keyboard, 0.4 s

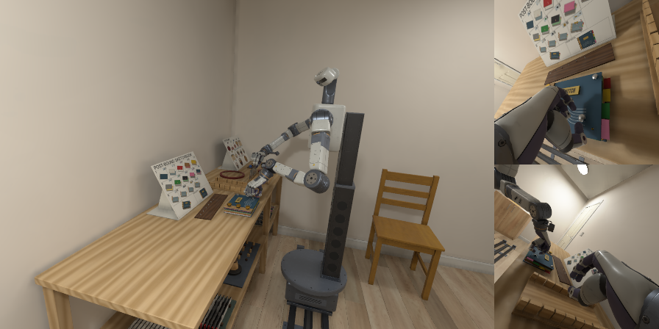R 88 429 1678, -31 76 -57, -36 -65 -67, 14, tips 15 32 124, 24 62 125, 7 61 125, -10 40 66, -21 39 59. L 65 544 1350, 0 100 0, 96 0 29, 14, tips 17 -26 106, 17 -68 108, 6 -44 74, -10 -40 66, -21 -39 60. Base. Camera 590, 1 25 97, 100 -5 0

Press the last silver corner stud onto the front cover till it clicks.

R> x1 L> f11
